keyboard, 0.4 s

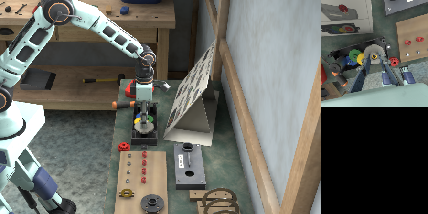R -39 970 1341, 0 100 -1, 1 -1 -100, 29. Base. Camera 1051, 1 56 83, 100 -3 0

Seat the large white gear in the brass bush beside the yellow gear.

> z15
